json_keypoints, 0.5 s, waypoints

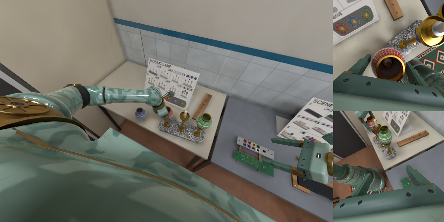R 364 -263 329, 19 65 -73, 96 -27 0, 95. L 415 206 169, 26 -25 -93, -69 -72 0, 94. Base. Head 28 56. Camera 83 33 756, 49 26 -83, 47 -88 0
{"right": {"points": [341.2, -341.3, 416.8, 308.5, -247.4, 328.5, 418.7, -278.7, 328.7]}, "left": {"points": [383.7, 235.6, 280.9, 375.4, 164.5, 169.0, 454.6, 246.5, 169.1]}, "base": [0.0, 0.0, 0.000], "head": [0.488, 0.976]}

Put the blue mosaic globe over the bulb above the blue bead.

{"right": {"points": [341.4, -341.4, 416.7, 308.8, -247.5, 328.4, 418.9, -278.8, 328.6]}, "left": {"points": [376.3, 241.7, 340.5, 369.8, 163.8, 229.2, 452.8, 261.2, 229.8]}, "base": [0.0, 0.1, 0.000]}
